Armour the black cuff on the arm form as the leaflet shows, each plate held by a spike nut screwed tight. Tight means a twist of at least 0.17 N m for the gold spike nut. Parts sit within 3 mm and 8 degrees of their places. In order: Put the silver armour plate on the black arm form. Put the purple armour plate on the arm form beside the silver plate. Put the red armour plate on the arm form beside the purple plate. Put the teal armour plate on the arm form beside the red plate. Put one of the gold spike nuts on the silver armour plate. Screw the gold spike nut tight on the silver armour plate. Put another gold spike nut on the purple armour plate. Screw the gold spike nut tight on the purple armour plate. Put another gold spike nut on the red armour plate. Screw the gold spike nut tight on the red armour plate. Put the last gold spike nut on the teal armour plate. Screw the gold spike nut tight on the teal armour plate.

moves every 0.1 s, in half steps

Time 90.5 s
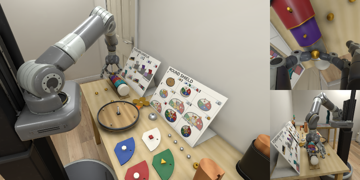C532 R454637536497600500400497500017t500479656i530594676m500520660r470595676e460522448

R498506495499502502500
Rt500511496m500477487r500499500
R499504493t500509497m500482491
R499500493t500503499m500493497r500501500
R498496495t500499500m500500501r500501500
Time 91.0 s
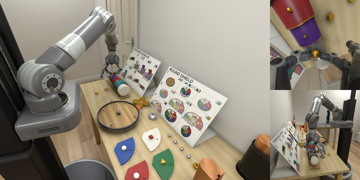C532 R454637536497600500400497501018t500478656i530594676m500520660r470595676e460522448

R498496495t500498500m500502500
R500496496t500497500m500503499
hold
hold
Rt500499499i500502499m500501500r500502499
Rt500499500i500514492m500501500r500515492
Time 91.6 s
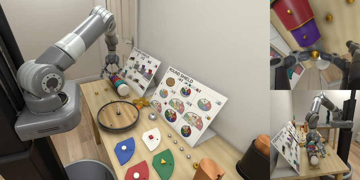C532 R454636535496600500400496501025t500475656i530595676m500523660r470596676e460522448

R500500500500494500500t500499501i500520489r500521487
R500500500500468500500i500518490r500520487
R501500498500440500500i500513492r500513491
R501500498500422500500t500499501i500511491r500510492
R500500500500416500500i500508493
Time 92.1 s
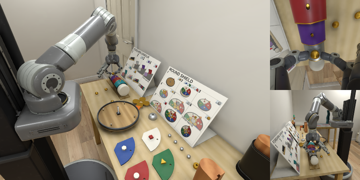C532 R454636535497600498408496461027t500474657i530618662m500524660r470621661e461523448

R499498502502420501500i500506495r500504496
R500498500500430500500
R501500498500448500500r500503497
R500502500500466500500r500503497
R501500498500484500500
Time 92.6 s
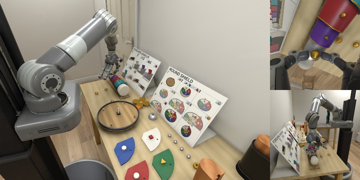C532 R454636535498600497445496417028t500473658i530625657m500524660r470621660e463525448

hold
Rr500503497
R500500500
Rt500504500m500496500r500504496
Rt500505500m500495500
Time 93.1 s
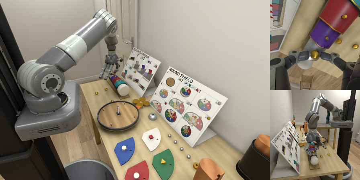C532 R454636535498600497446496416025t500475658i530624657m500523660r470620661e463525448

Rm500495500
Rt500504500m500499500
Rt500503498i500498502m500492496r500503497
Rt500508495i500495505m500484491r500500499
Rt500512493i500493506m500478487r500496503
Ri500492507r500495504
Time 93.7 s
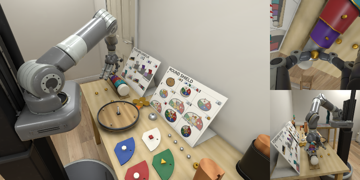C532 R454636535498600497446496416018t500478657i530619662m500519659r470614666e463525448

Rt500513494i500492506m500479489r500496503
Ri500492506m500479489r500497502
Ri500493505
R500500500r500499501
R500504500500508500500
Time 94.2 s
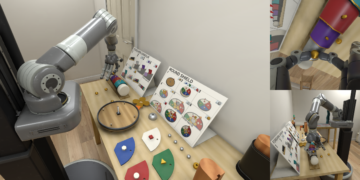C532 R454636535498600497446496416017t500478657i530607671m500519659r470607671e463525448

R499506502500516500500
R499508502500528500500
R500512500500538500500
R499512502500540500500
R497512501500540500500
